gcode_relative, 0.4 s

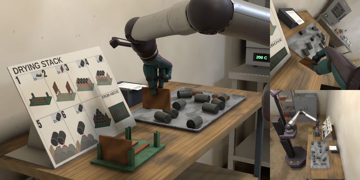R 529 5 140, -8 0 -100, 4 -100 0, 3, tips 15 37 124, 24 55 125, 7 55 126, -10 43 56, -22 41 51. Base. Camera -154 1231 502, 51 -82 -25, -85 -53 -1

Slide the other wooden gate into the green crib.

G91 G1 X-14.1 Y82.2 Z-1.5 A-0.4 B0.9 C0.0 S0.0
